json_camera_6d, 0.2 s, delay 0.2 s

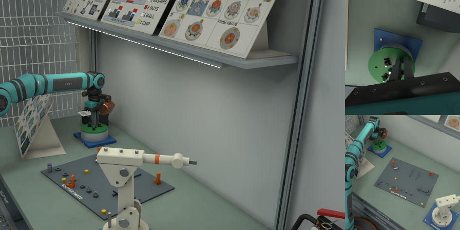R -399 37 2035, -5 94 33, 47 -27 84, 9. Base. Camera 797, 4 -94 -33
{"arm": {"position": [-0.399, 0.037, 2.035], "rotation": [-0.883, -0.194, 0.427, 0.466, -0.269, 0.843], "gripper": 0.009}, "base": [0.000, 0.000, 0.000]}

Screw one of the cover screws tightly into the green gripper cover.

{"arm": {"position": [-0.398, 0.038, 2.034], "rotation": [-0.061, -0.333, 0.941, 0.997, 0.022, 0.072], "gripper": 0.000}, "base": [0.000, 0.000, 0.000]}
